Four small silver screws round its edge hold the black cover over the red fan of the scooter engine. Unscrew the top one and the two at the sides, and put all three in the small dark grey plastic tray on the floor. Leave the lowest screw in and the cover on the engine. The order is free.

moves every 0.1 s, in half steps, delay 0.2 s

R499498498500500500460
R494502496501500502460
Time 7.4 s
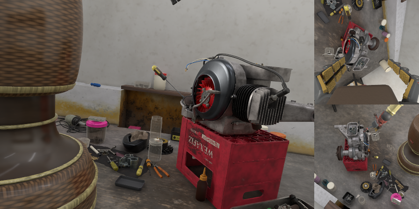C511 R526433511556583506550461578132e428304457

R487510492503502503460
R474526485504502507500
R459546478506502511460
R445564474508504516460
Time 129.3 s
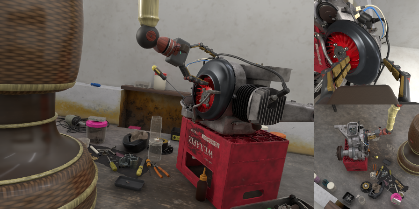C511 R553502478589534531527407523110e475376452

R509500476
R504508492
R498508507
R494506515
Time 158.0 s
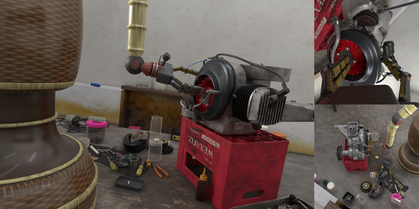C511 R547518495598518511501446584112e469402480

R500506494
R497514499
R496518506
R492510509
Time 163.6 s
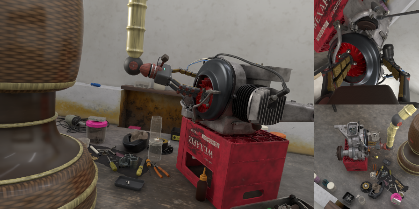C511 R546519496598519510502446584110e468401482

R508498485
R503510495
R501514502500502500500
R499514503
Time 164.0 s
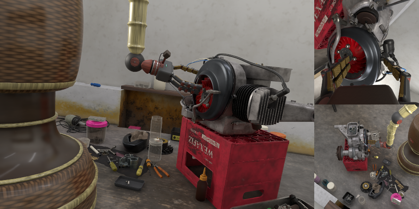C511 R547517494598519510501446584111e469400480

hold
hold
hold
hold
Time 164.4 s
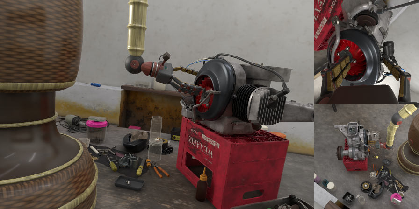C511 R547518495598519510501446584111e469401481

hold
hold
R496512501
R494518506
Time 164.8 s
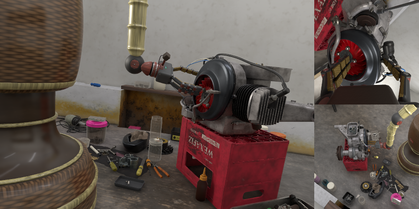C511 R547518495598519510501446584111e469401481

R492512507
R489498506
R496480495
R508466485
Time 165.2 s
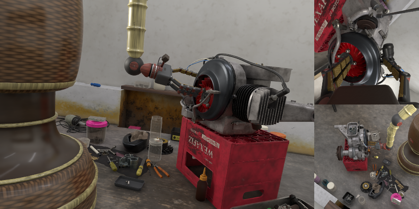C511 R545520496598519510502446584110e468402482

R508480480
R506500485
R503510497
R499514503
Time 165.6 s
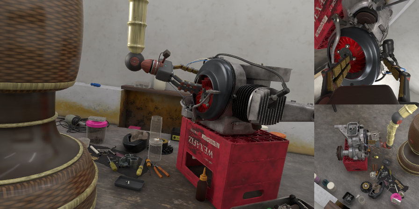C511 R547516494598519510502446584111e469399480

R499514503
hold
hold
hold
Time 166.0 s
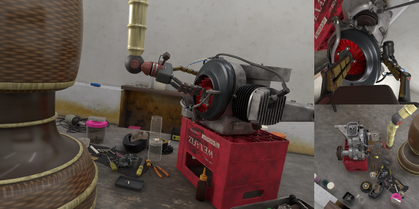C511 R547518495598518510501446584111e469401481

R496512501
R494518506
R490512508e486512509
R489498506
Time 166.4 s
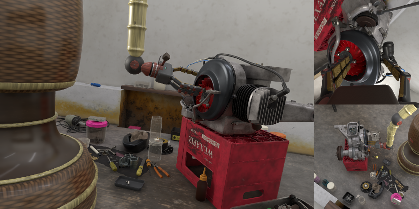C511 R547519496598518510502445584111e469403482

R496480495
R505468484
R508480480
R506498487
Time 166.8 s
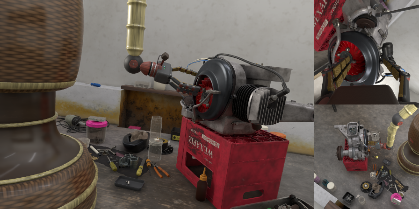C511 R546517495598519509503446584110e468399481

R503510497
R499516504
hold
hold
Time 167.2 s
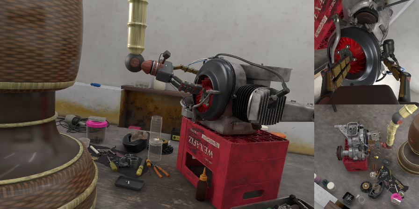C511 R547517495598519510502446584111e468401480

hold
R496512501
R494518506
R492510507
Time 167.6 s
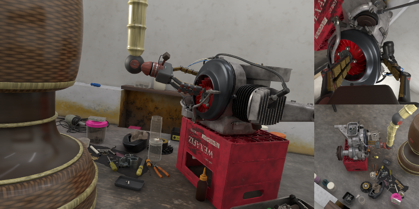C511 R547519495598519510502446584111e468402481

R491496505
R496478495
R505468484
R508480480
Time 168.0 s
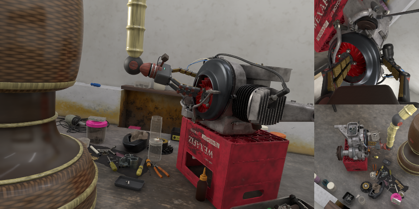C511 R546518496598520509503446584110e467401482

R508498487
R503510497
R499514504
R497514505
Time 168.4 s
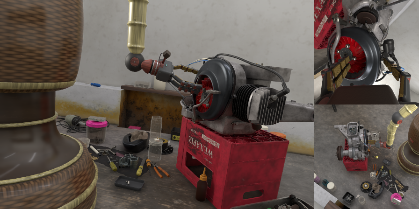C511 R547517494598519510502446584111e469400479

hold
hold
R500502494
R499504496
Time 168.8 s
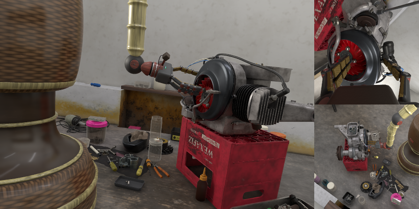C511 R547518495598519510502446584111e468401480

R498510501
R496516506
R492510507
R491496505
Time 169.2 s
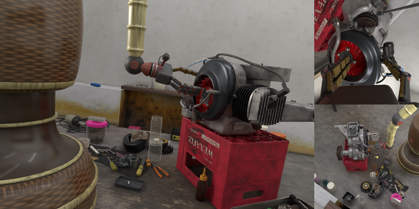C511 R547519496598518510502446584111e468403481

R498478494
R505468484
R508480480
R506498487
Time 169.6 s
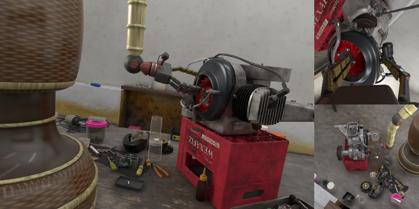C511 R546517495598520509503446584110e468399481

R501510497
R499516504
hold
R499508498
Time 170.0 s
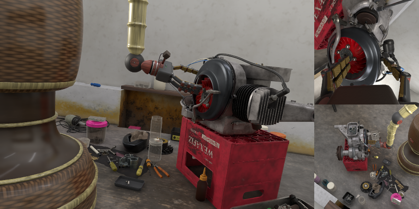C511 R547517495598519510502446584111e468401480

hold
hold
hold
hold
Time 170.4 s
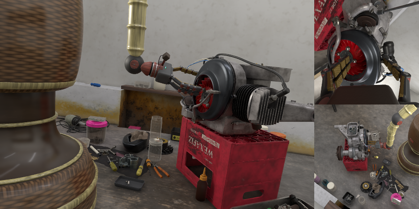C511 R547518495598519510501446584111e468401480

R498510501
R496516506
R492510509
R491496505
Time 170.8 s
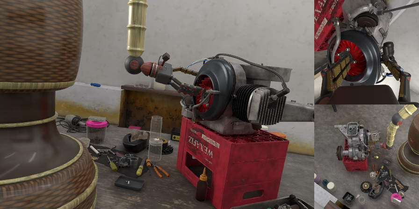C511 R547519496598518510502446584111e468403481

R496478495
R505468484
R508480480
R508498487
